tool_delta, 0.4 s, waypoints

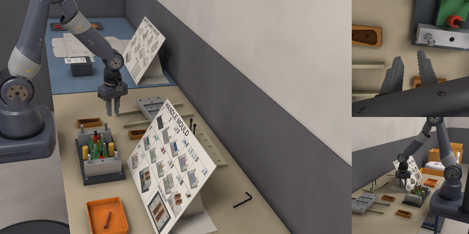R -198 759 1341, 0 100 -1, -74 -1 -68, 24. Base. Camera 899, 4 49 87, 100 -7 0

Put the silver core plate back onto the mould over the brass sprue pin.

R481399512501500449500 B500500500
